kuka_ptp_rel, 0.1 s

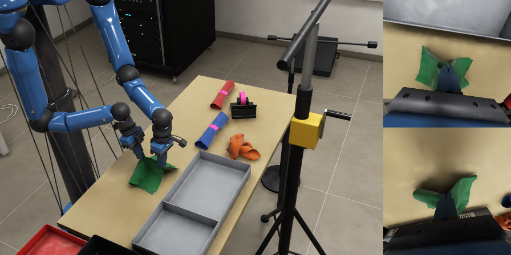R joints -27 -9 111 -4 -89 29, 392 -70 90, 22 5 -97, 3 100 5, 2. L joints -32 27 64 5 -94 -150, 500 -72 90, -9 -6 -99, -4 -100 6, 3. Torso joints 842. Base. Camera 1218 -1035 1165, -40 69 -60, 88 47 -6

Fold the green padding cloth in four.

R: PTP_REL {A1 0.88, A2 0.15, A3 2.00, A4 0.86, A5 -1.96, A6 -1.98}
R: GRIP(4.1)
L: PTP_REL {A1 0.29, A2 -0.45, A3 2.85, A4 0.39, A5 -1.89, A6 1.11}
L: GRIP(0.9)
